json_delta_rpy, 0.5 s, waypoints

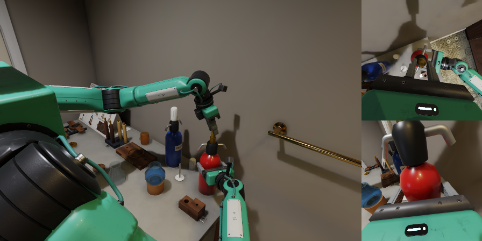R 681 -131 143, 53 83 -16, 84 -54 0, 89. L 676 -134 319, 31 -20 -93, -53 -85 1, 28. Base. Camera 58 -484 700, 68 58 -44, 66 -75 3

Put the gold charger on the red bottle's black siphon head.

{"right": {"position": {"x": 0.1, "y": 0.0, "z": 0.7}, "grip": 0.65}, "left": {"position": {"x": 0.4, "y": 0.9, "z": 19.0}, "rotation": {"roll": -0.1, "pitch": -0.5, "yaw": -0.1}, "grip": 0.26}, "base": {"forward": 0.0, "left": 0.0, "turn_left": 0.1}}
